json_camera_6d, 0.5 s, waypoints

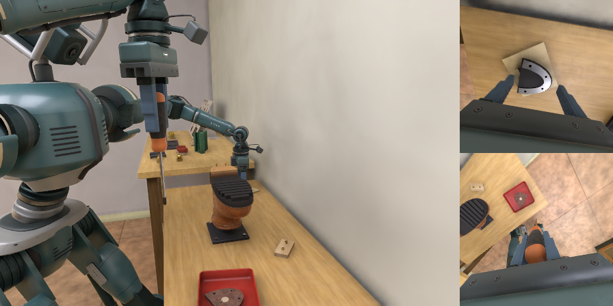R -120 -50 495, 3 97 24, -20 24 -95, 27. L 51 124 1284, 3 97 23, 12 23 -97, 86. Base. Camera 469, -3 -97 -23
{"right": {"position": [-0.120, -0.050, 0.495], "rotation": [0.980, 0.015, -0.201, -0.199, 0.238, -0.951], "gripper": 0.027}, "left": {"position": [0.051, 0.124, 1.284], "rotation": [0.992, -0.055, 0.115, 0.125, 0.229, -0.965], "gripper": 0.086}, "base": [0.000, 0.000, 0.000]}

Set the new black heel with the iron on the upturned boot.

{"right": {"position": [-0.120, -0.050, 0.494], "rotation": [0.979, 0.015, -0.201, -0.199, 0.238, -0.951], "gripper": 0.000}, "left": {"position": [0.052, 0.142, 1.288], "rotation": [0.992, -0.057, 0.116, 0.126, 0.229, -0.965], "gripper": 0.086}, "base": [0.000, 0.000, 0.000]}
